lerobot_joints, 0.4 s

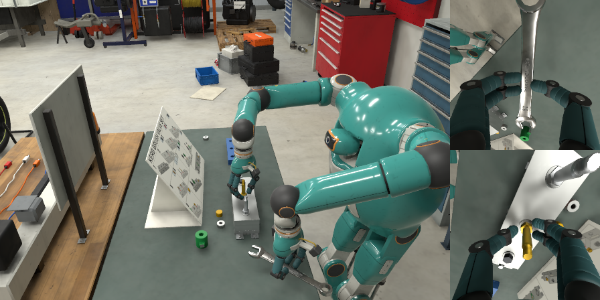R joints 94 30 -69 82 -92 93 -131, 483 0 81, 0 1 -100, 93 36 0, 22, tips 0 -20 146, 12 19 146, -12 19 146. L joints 117 79 -120 89 -58 73 56, 461 375 103, -11 -9 -99, 79 59 -14, 12, tips 0 17 130, 12 -13 131, -12 -12 131. Torso joints 478. Base. Camera 732 1007 830, -16 -86 -49, -98 20 -4
{"right_j1.pos": 93.7, "right_j2.pos": 30.3, "right_j3.pos": -68.7, "right_j4.pos": 82.0, "right_j5.pos": -92.3, "right_j6.pos": 92.7, "right_j7.pos": -130.7, "right_grip.pos": 18, "right_thumb_x.pos": 0.0, "right_thumb_y.pos": -19.9, "right_thumb_z.pos": 145.6, "right_index_x.pos": 11.5, "right_index_y.pos": 19.5, "right_index_z.pos": 146.2, "right_middle_x.pos": -11.5, "right_middle_y.pos": 19.3, "right_middle_z.pos": 146.4, "left_j1.pos": 116.6, "left_j2.pos": 79.5, "left_j3.pos": -120.2, "left_j4.pos": 89.4, "left_j5.pos": -57.6, "left_j6.pos": 72.6, "left_j7.pos": 56.1, "left_grip.pos": 10, "left_thumb_x.pos": 0.0, "left_thumb_y.pos": 17.0, "left_thumb_z.pos": 129.9, "left_index_x.pos": 11.5, "left_index_y.pos": -12.5, "left_index_z.pos": 131.2, "left_middle_x.pos": -11.5, "left_middle_y.pos": -12.5, "left_middle_z.pos": 131.2, "t1.pos": 477.6, "forward.pos": 0.0, "left.pos": 0.0, "turn_left.pos": 0.0}

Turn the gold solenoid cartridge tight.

{"right_j1.pos": 93.7, "right_j2.pos": 30.2, "right_j3.pos": -68.7, "right_j4.pos": 81.9, "right_j5.pos": -92.3, "right_j6.pos": 92.7, "right_j7.pos": -132.0, "right_grip.pos": 11, "right_thumb_x.pos": 0.0, "right_thumb_y.pos": -14.9, "right_thumb_z.pos": 145.6, "right_index_x.pos": 11.5, "right_index_y.pos": 15.9, "right_index_z.pos": 146.2, "right_middle_x.pos": -11.5, "right_middle_y.pos": 15.3, "right_middle_z.pos": 146.4, "left_j1.pos": 116.7, "left_j2.pos": 79.5, "left_j3.pos": -120.2, "left_j4.pos": 89.5, "left_j5.pos": -57.6, "left_j6.pos": 72.7, "left_j7.pos": 56.2, "left_grip.pos": 0, "left_thumb_x.pos": 0.0, "left_thumb_y.pos": 3.8, "left_thumb_z.pos": 121.6, "left_index_x.pos": 11.5, "left_index_y.pos": 2.4, "left_index_z.pos": 121.3, "left_middle_x.pos": -11.5, "left_middle_y.pos": -1.4, "left_middle_z.pos": 125.1, "t1.pos": 477.7, "forward.pos": 0.0, "left.pos": 0.1, "turn_left.pos": 0.0}
